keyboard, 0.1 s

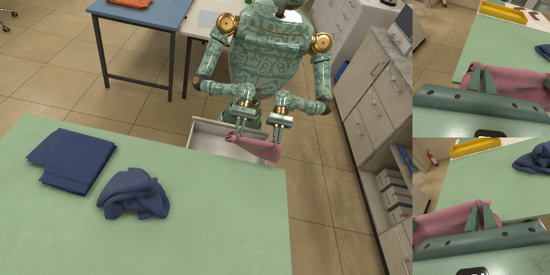R 261 803 771, -15 49 -86, -99 -2 16, 11. L 434 804 749, -14 49 -86, -99 2 17, 8. Base. Camera 1756, 10 74 67, 99 -14 0

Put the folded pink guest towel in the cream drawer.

R> a4 f4 w10 i1 x5 L> a5 f4 w10 i1 x3
